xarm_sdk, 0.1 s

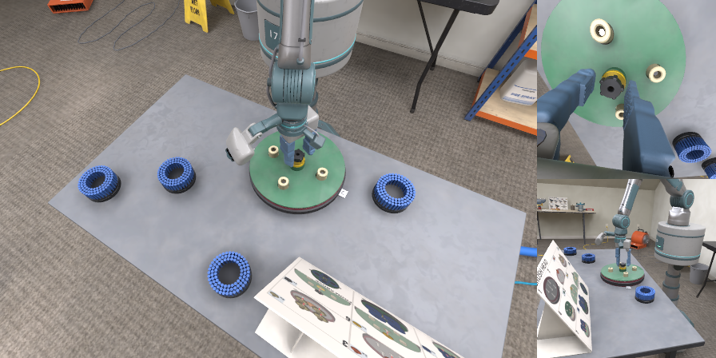R 502 231 85, 0 0 -100, 91 -42 0, 48. Base. Camera 871 437 694, -41 -31 -86, -54 84 -5
arm.set_servo_cartesian([502.3, 231.4, 85.1, 179.9, 0.1, 65.2])
arm.set_gripper_position(452)
base.move(0.0, 0.0, 0.0)

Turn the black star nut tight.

arm.set_servo_cartesian([502.9, 242.3, 84.5, 179.7, -0.1, 93.6])
